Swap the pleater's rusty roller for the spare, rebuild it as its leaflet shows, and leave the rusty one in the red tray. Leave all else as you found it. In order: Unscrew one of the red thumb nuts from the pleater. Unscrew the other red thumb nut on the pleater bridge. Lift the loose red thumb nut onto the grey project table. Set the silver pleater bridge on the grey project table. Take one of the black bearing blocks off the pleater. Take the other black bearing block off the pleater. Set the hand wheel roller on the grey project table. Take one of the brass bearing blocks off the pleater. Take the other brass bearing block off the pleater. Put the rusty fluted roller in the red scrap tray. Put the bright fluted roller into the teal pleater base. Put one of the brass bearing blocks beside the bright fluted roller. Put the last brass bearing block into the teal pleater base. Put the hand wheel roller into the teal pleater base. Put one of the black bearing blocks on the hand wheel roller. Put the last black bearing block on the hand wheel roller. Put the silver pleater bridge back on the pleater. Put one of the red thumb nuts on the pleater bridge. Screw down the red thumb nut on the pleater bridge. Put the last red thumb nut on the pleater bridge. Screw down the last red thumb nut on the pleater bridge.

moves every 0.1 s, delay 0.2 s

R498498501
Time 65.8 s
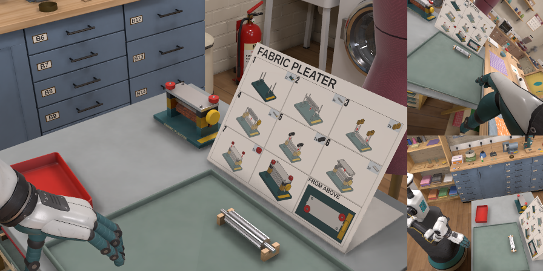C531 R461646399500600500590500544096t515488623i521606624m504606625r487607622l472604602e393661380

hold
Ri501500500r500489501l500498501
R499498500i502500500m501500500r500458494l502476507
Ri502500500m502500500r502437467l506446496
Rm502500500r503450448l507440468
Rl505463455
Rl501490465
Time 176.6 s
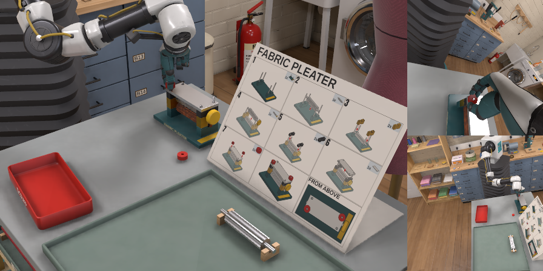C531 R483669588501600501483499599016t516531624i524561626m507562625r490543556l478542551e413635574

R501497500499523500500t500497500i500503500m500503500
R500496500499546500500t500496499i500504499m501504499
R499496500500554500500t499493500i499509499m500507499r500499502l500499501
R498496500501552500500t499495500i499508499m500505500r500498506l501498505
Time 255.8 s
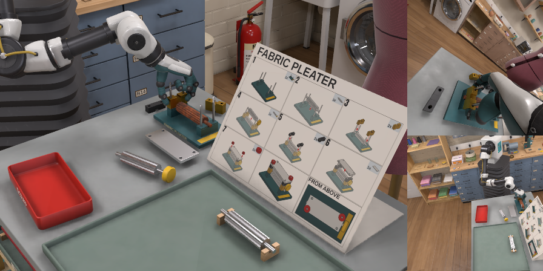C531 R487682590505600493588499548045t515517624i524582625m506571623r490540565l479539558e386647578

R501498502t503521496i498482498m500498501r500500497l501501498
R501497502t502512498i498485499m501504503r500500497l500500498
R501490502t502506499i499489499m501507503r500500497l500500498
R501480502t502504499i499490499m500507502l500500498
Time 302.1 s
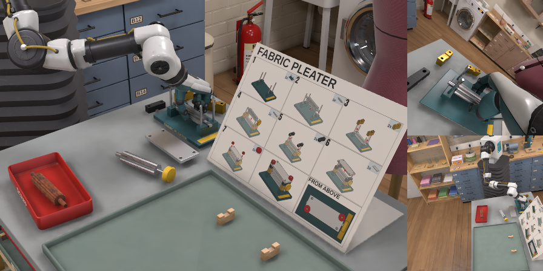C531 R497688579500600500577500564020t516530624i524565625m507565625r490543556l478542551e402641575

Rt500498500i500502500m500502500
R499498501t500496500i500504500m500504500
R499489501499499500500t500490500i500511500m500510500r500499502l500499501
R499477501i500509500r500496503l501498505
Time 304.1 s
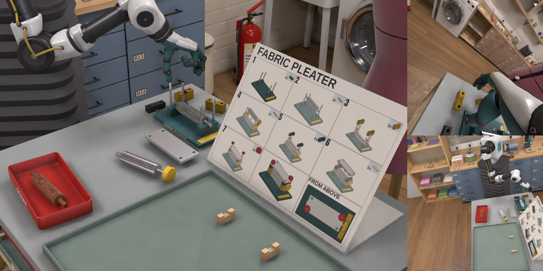C531 R491677615505600493587499549070t515504624i524589625m507589625r490540566l478539560e395656609

R500506501
hold
hold
hold
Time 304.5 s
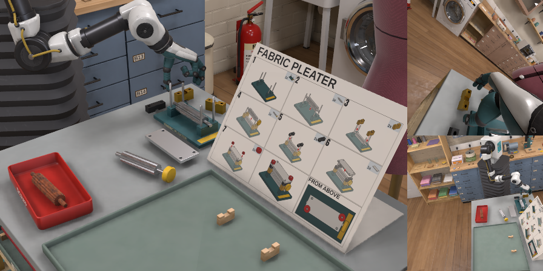C531 R490684616505600493587499549070t515504624i524589625m507589625r490540566l479539560e392657612

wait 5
R500499500
hold
R500499501
hold
hold
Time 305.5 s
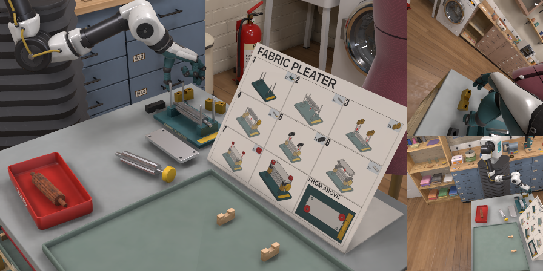C531 R491684616506600493587499549070t515504624i524589625m507589625r490540566l479539560e392657612

R500508501500501500500
R500517501
R500518501500501500500
R500514501t500507500i499493500m500494500
R500507501t500513500i499487500m500488500
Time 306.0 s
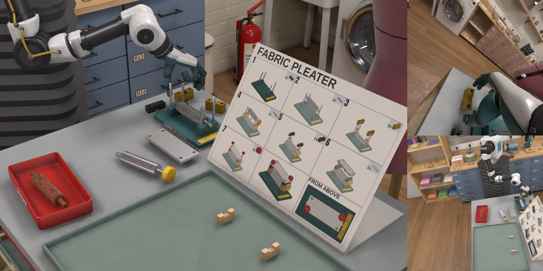C531 R491690616505600493588499548070t515504624i524589625m507589625r490540566l479539560e391657613

Rt500507500i500493500m500492500
Rt500508500i500497500m500498500r500500499l500500499
Rt501518498i499492500m499495499r500500497l500500498
Rt502531493i499485498m499488497l500500497
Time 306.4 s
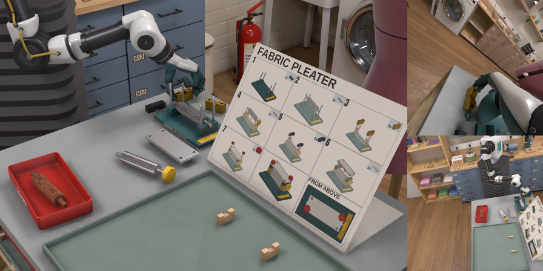C531 R491692616505600493588498547053t515512624i524581625m507580625r490540566l479539560e391657613

Rt503531492i498483497m500488496r500500497
Rt504532491i498474495m500487496r500500497l501501497
Rt504526494i498475497m500493499r500500497
Rt504519496i498478497m500499501r500500497l501501498
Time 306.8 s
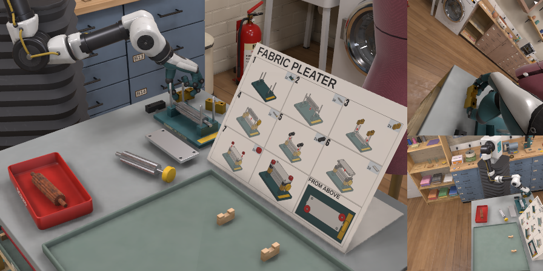C531 R491692616506600493588498548040t513521623i524585625m506567621r490540562l479539556e390657613

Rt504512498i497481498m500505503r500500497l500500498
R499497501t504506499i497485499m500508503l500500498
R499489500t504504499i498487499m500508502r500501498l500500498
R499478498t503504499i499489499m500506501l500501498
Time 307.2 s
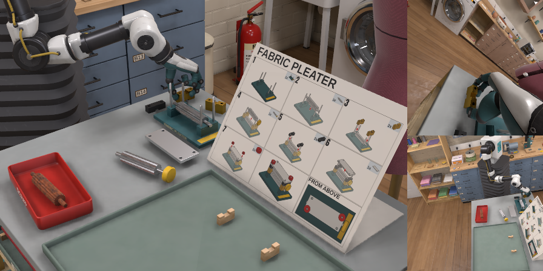C531 R491692616505600493588498548043t515518624i524584626m506568624r490540559l479540553e390657613

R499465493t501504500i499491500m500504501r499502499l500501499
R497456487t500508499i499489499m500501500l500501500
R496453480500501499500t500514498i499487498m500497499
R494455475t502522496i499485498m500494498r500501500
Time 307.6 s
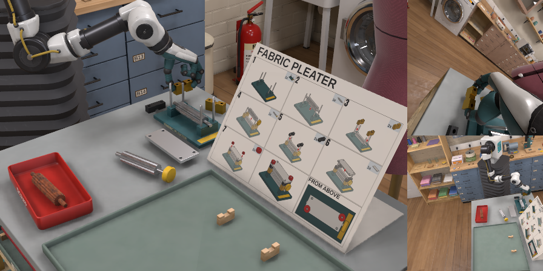C531 R490679612506600493588498547048t516514624i524581626m506574625r490542557l478541552e393656607

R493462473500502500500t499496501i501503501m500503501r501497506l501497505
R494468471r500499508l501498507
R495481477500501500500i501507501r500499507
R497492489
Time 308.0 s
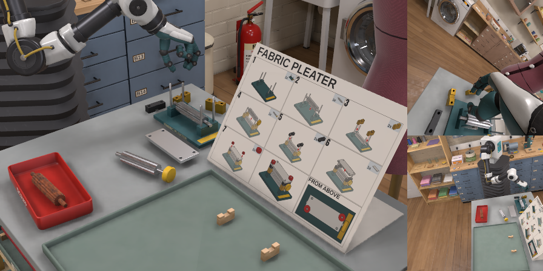C531 R488662601507600493589497545037t516522624i524574625m506575625r490540562l479539556e393650586

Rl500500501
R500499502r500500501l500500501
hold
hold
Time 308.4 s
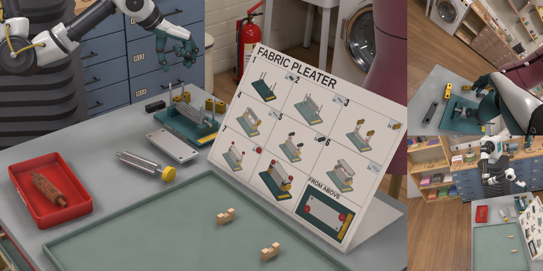C531 R487661598507600493589497545044t515518625i524576626m506576625r490540566l479539559e392647580

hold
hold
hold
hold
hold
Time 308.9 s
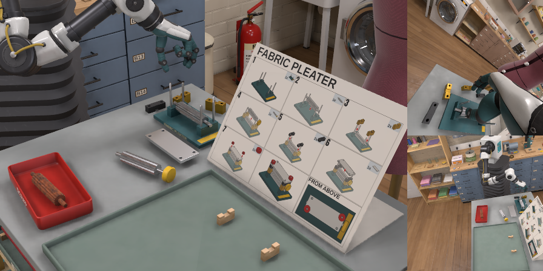C531 R487661597507600493589497545044t515517625i524576626m506576625r490540566l479539560e392647580

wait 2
R501503509500496500500t500492500i500508500m500508500
R503510517500492500500t500487500i500513500m500513500
R504523523500489501500
R505533526500487501500
R504537522500489501500
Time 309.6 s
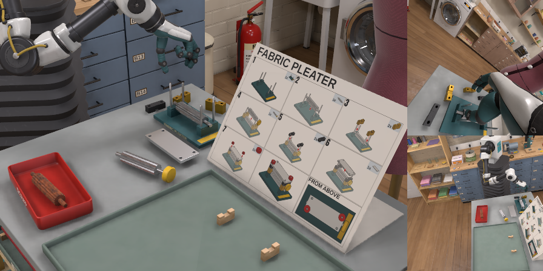C531 R488664602507600494585497552063t515508625i524586626m506586625r490540566l479539560e394650588

R503535516500492500500
R501527508
R499518503
R499508500
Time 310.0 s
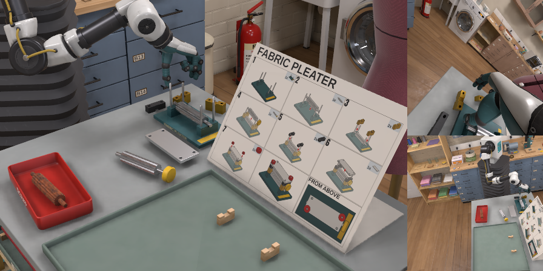C531 R490678609506600494578499563070t515504625i524589626m506589625r490540566l479539560e394654597

R499502500
hold
hold
hold
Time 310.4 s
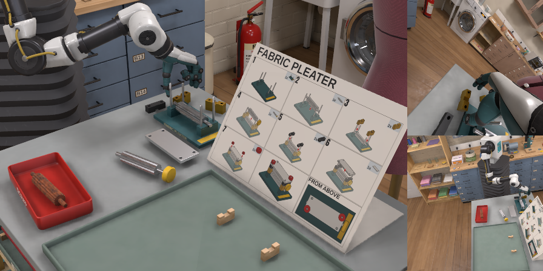C531 R490684610507600495577498564070t515504625i524589626m506589625r490540566l479539560e392654598

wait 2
R500508501
R500517501
R499518501
R500513501t500506500i500495500m500494500
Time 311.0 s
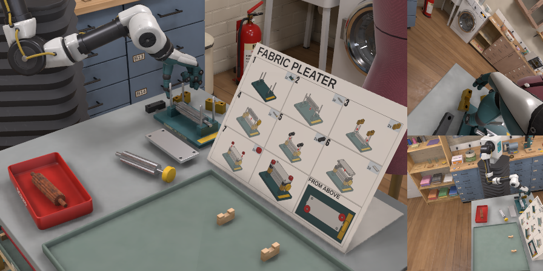C531 R490686610507600495577498564070t515504625i524589626m506589625r490540566l479539560e392654599

R500507501t500512500i500489500m500488500
Rt500511500i500489500m500489500
R499499501t500504500i500498500m500498500
Rt501512499i499495500m500497499r500500498l500500498
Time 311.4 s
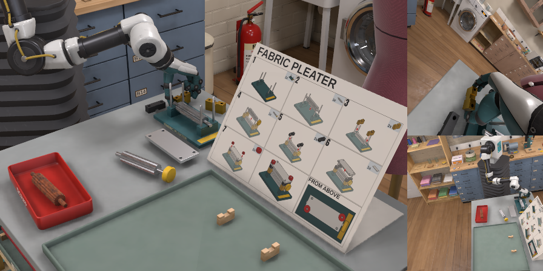C531 R490692610507600495577498564054t515512625i524582626m506581625r490540566l479539560e391655600

R499499501500499500500t502526495i498488498m500491497r500500497
Rt503532492i498483497m500487496r500500497l501500497
Ri498481497r500500497
Ri498474496m500491498r500500497l501501497
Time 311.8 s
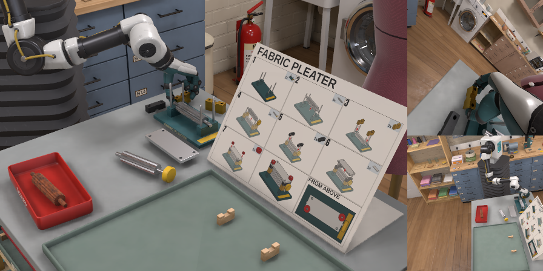C531 R489692610507600495577498564045t515518624i524583626m506573623r490540564l479539558e391655600

Rt503520496i499478498m500497501r500500497
Rt503514497i499482498m500501501r500500497l500500498
R500497501t503508499i498485499m500507503r500501497l500500498
R500489501t503504499i498487499m500508502l500500498
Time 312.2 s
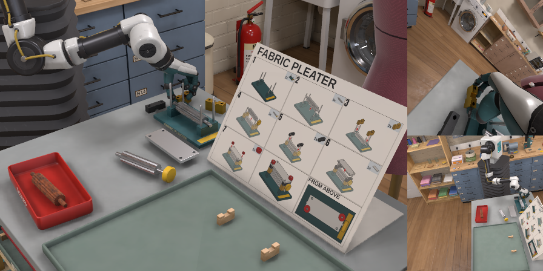C531 R490692610507600495577498564039t514520624i525584626m506564622r490540560l479540554e391655600

R500479501t503503500i498489500m500506502r500501498l500501498
R500465500t502503500m500504501r499501499
R499455498500501500500i499492500l500501500
R498451493500503500500t500509499i499491499m500500499r500501501
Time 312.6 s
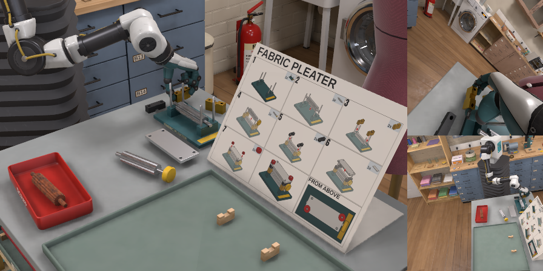C531 R490684610507600495577498564047t516515625i524581626m506572625r490541557l479541552e392654598

R497455488500504500500t501515498i499490498m500497499r500501500
R497461486500505500500t501516497i499489498r500501499l500500499
R497468486500505500500t502517497m500497499
R496481484500505500500t502515498i499487499m500498500l500501499
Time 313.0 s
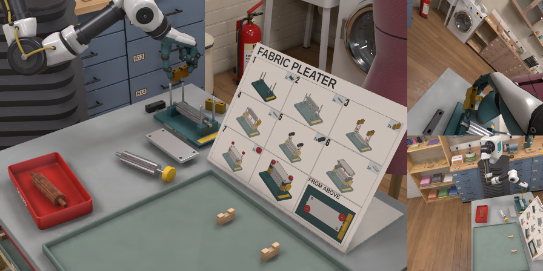C531 R489667606507600494579498561046t515515625i524581626m506571624r490542558l478541552e395651591

R495490481500506500500t501512498i499488499m500499500r500501499
R495496478500508500500t501511499m500501501
R495498477500508500500t501509499i498489499m500502501
R496498482500506500500t502508499i498490499
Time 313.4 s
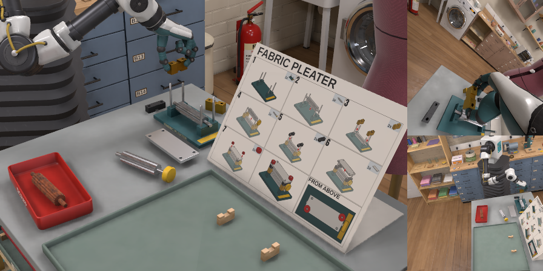C531 R487660596506600493586498552044t515517624i525582626m506569624r490543556l478542551e392644575

R497498488500504499500t502507499m500502500
R499498495t502506499i499491499m500502500
Rt501508499
Rt501512499i499489499m500499500
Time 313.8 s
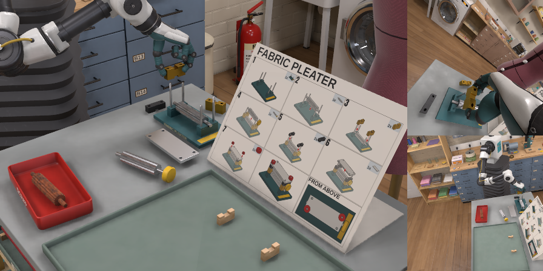C531 R486660590507600493589497546047t516515624i524581626m506572624r490543556l478542551e388639567

Rt501518498i499487499m500496499
Rt501519497i499486498m500495499
Rt502516497i499487498m500497499
Rt502511498i499488498m500501500
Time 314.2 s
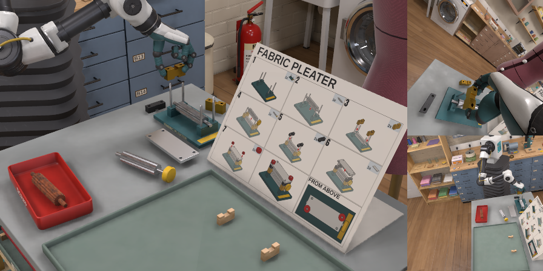C531 R486661590507600493589497546044t515517624i524582626m506569624r490543556l478542551e388639567

Rt502508499i499489499m500503501
Rt502505499i498491499m500504501
Rt502505500m500504501r500499501l501499501
R500499502i499492500
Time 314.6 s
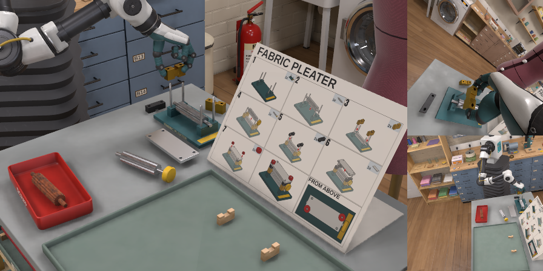C531 R486661590507600493589497546046t515516624i524582625m506571624r490543556l478542551e388639567

R501503502502500502500t501511499i499490499m500499500
R503506502503500503500t501517498i499488499m500496499
R503507501t501519497i499487499m500495499r500501499
R501506501t501517497m500497499l500501499
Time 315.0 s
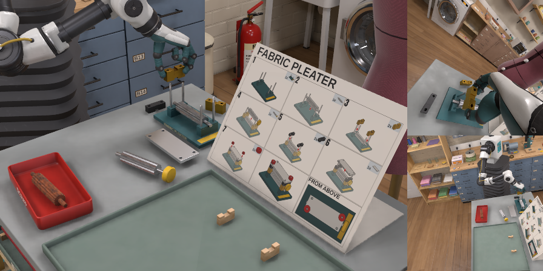C531 R486662590505600495589498546047t516515625i524581626m506572625r490542557l479541552e389639567

R500503501t502513498i499488499m500501500
R499500501t502508499i499489499m500503501
Rt502505499i499490499m500504501
Ri499491499l500499501
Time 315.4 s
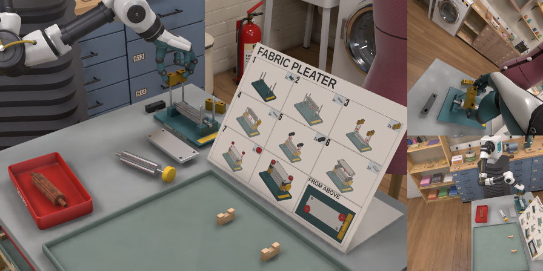C531 R487665590504600496589498546045t515517624i524582626m506570624r490543557l478542551e389641569

R500499501r500499501
R499502501t501510499i498488499m500499500
R499505501t501514498i498487498m500497499r499500500
R499506501t501516498i498486498m500496499l500501499
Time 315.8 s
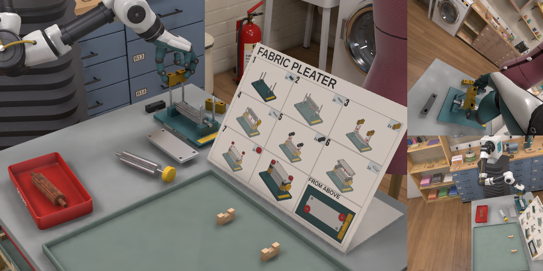C531 R487665590504600496589498546047t516516624i524582626m506572625r490542557l478541552e389641570

R499504501t501514498i499487498m500498499r500501499
R499501501t502512498i499488499
R500499501t502509499i499489499m500502501
Rt502508499r500500499
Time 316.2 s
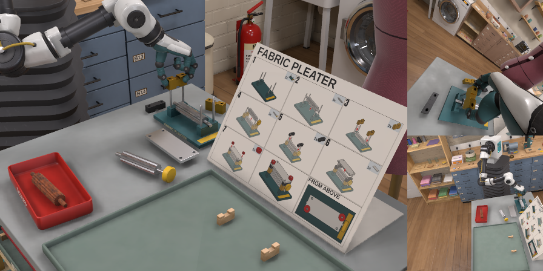C531 R487668590504600496589498546044t515517624i524582626m506569623r490543556l478542551e388642571

Rt501507499i499489499
R499499501t501507499i499490499m500502500
R499508501
R499518501
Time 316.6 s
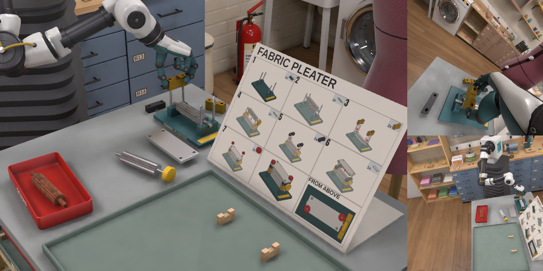C531 R487668590504600496589498546046t516516624i524582626m506571625r490543556l478542551e388642571

R499524502t501510499i499488499m500499500
R499525501500500500500t501513498i499486498m500497499
R499520501t501514498
R499513501i498487499
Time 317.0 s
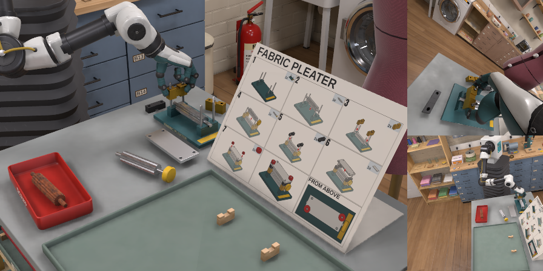C531 R487676590504600496589498546046t515516624i524582626m506572624r490543556l478542551e387645574

R499505501t502511499i498488499
Rt502509499i498489499m500501501
Rt503508499m500502501
Ri499489499
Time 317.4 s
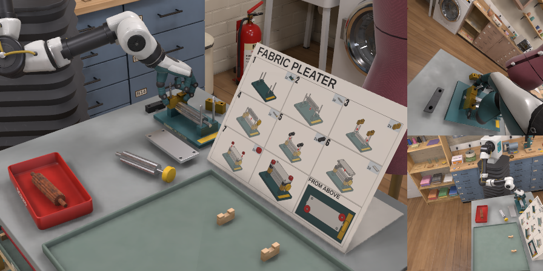C531 R487682590504600496589498546044t514517624i524582626m506570624r490543556l478542551e386647577

Rt503507499i499490499
R499500501t502505500i499492500
Rt500502500i499497500
Rt500499500i500501500m500501500
Rt500497500i500503500m500503500
R500498501t500495500i500505500m500505500
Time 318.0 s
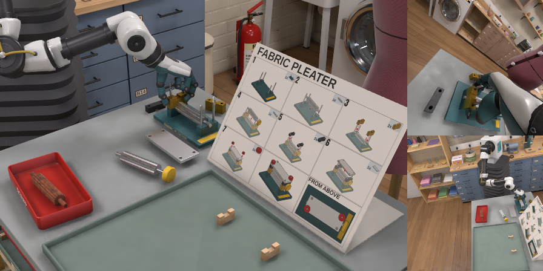C531 R487682590504600496589498546046t515516624i524583626m506572624r490543556l478542551e386647577

R500488501t500489500i500510500m500515501r500498504l501498502
R501476501t500491500i500507500r500499504l500499503
R501463501i500501500r500498507l501498505
R500457501i500495500m500503500l500499503
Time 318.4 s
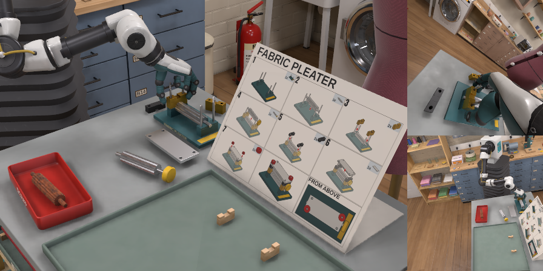C531 R487679590504600496589498546064t514508624i524592626m506582625r490542558l478541552e386646577

R502463502500503500500r500500503l501498503
R506474504500509500500i500499500m500502500r500500502l501499503
R513486507500517500500r500500502
R519495510499525500500
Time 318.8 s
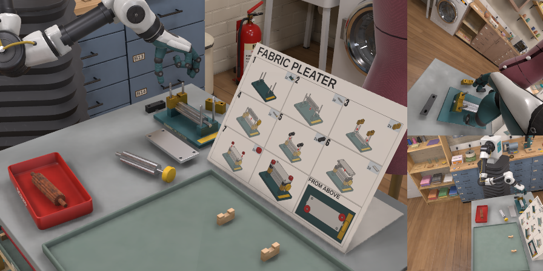C531 R488663590504600496591498541069t515505624i524589626m506588625r490541564l479539557e391642572

R524501512499532500500r500500501l500500501
R527502514498537501500r500500501
R527501513498537501500
R524500513498534501500
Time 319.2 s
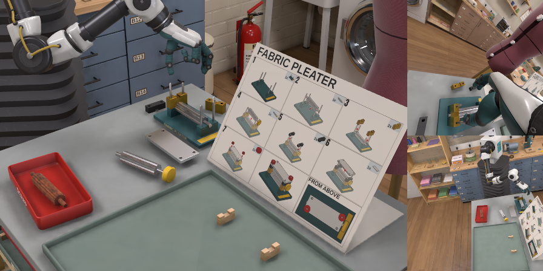C531 R496662594503600495600498505070t515504624i524589626m506589625r490541565l479538559e399650591

R520500510498529500500
R516500508498523500500
R512502507498518500500
R509506506499514500500
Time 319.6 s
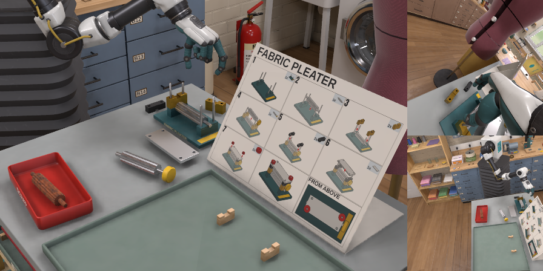C531 R507663599498600493590499455070t515504624i524589626m506589625r490541566l479538559e414649621

R508518505499513500500
R508530505499512500500
R506536504499509500500
R503534502500505500500
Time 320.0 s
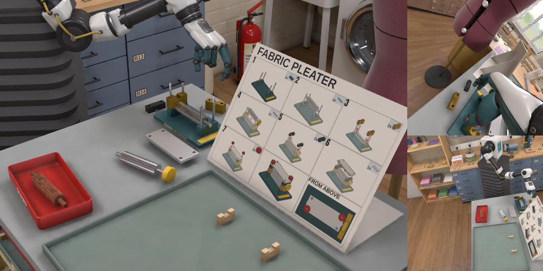C531 R511671601496600493579499438070t515505624i524589626m506589625r490541566l479538559e417647626

R500527502500503500500
R499517501
R499507501
hold
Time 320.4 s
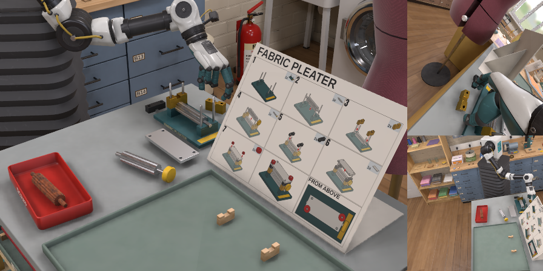C531 R512682601495600493575499434070t515504624i524589626m506589625r490541566l479538559e417648627

hold
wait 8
R498507501
R498516501
R499518501
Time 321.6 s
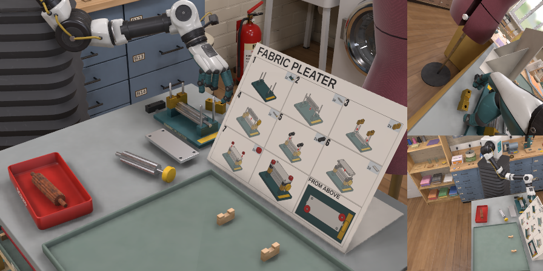C531 R512684601495600493575499434070t515504624i524589626m506589625r490541566l479538559e416648626

R499513501t500506500i500496500m500494500
R499507501t500512500i500490500m500488500
R499502501500501500500t500512500i500489500m500488500
Rt500504500i500495500m500495500
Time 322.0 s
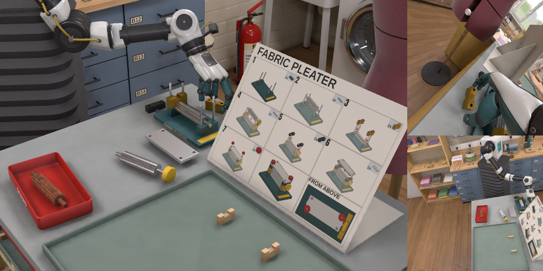C531 R512691601495600493575499434064t515508624i524587626m506586625r490541566l479538559e415649626

Rt501499500i499500500
Rt501513498i499494499m500495498r500500499l500501499
Rt502527495i498487498m500488497r500500497l501501498
Rt503535491i498482497m500485495l501500497
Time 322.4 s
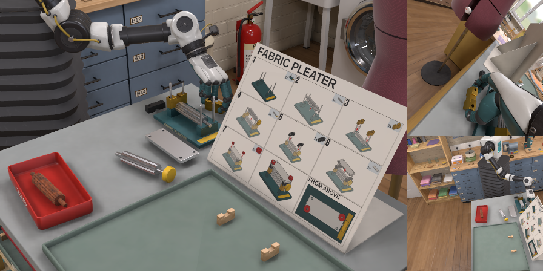C531 R512692601495600493575499433050t515514624i524581626m506577625r490541566l479539559e415648626

Rt503530492i498480497m500490497r500500497l501500497
Rt504524494m500494499r500500497
Rt504516497i499481498m500501502r500500497l500500498
R499496500t503508499i499485499m500506503r500500497l500500498
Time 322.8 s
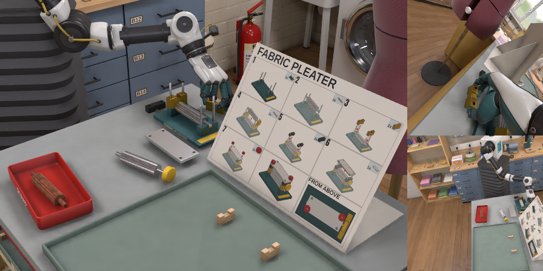C531 R512692601495600493575499433038t513521624i524585625m506564621r490540562l479539556e415648626

R499488501t503505499i498488499m500508502r500500497l500501498
R499476501500499500500t502503499i498489499l500501498
R500462500t502503500i498491500m500503501r499501498
R499453499500498499500t501503500i499493500m500502501r499502499l500501500
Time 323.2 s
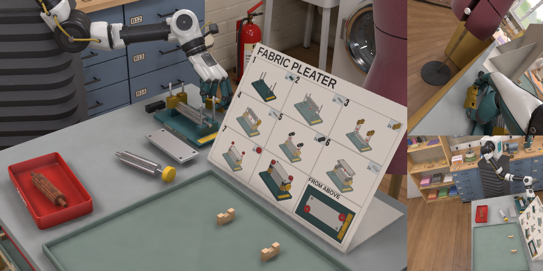C531 R512688601495600493575499434045t515517624i524583625m506570624r490540559l479540553e415648626

R498450495500494500500t501507499i499491499m500501500r500501500
R497454490500489500500t501511498m500498499r500501500
R497464481500482500500t501514498i499490499m500497499r500501499l500501499
R495475475500476500500t501516498i499489499m500496499
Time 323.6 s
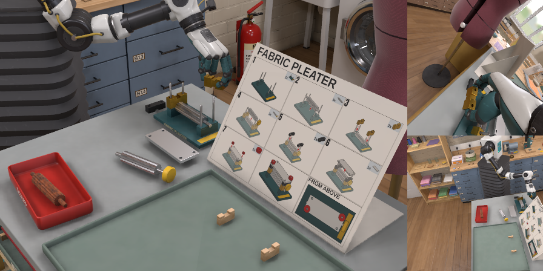C531 R511668599496600492581498441046t515515624i524581625m506571624r490542558l479541553e418647624

R493484468500469500500i499488499r500501498
R493489465500465500500t501512498i499489499m500499500l500500499
R493494464500464500500t501509499i499490499m500502501
R493496466501465500500t501506499i499491499m500503501
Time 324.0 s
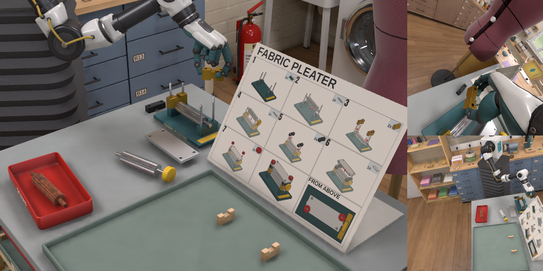C531 R510661585499600491598499480043t514517624i524582626m506568623r490543556l478542551e414647601

R493497469501469500500t501505500i499492500m500503501
R494497474501474499500t501504500i499493500r500499501l501499501
R495497479501479499500t502506499r500499502l501499502
R496498483501483500500t502509499i499492499
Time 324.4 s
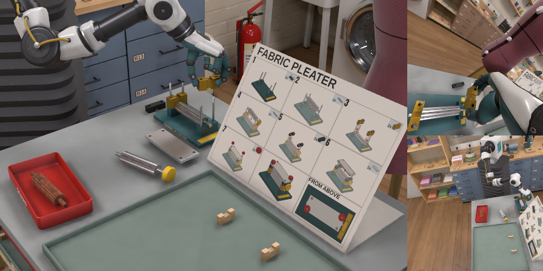C531 R507661572503600492596499527046t514515625i524581626m506571625r490543556l478541551e408638575

R497498488501488500500t501511499i499491499m500499500r500501500
R498498492501493500500t501513499i499490499m500498499l500501499
R499498496501496500500r500501498
Rt501511499i500491499
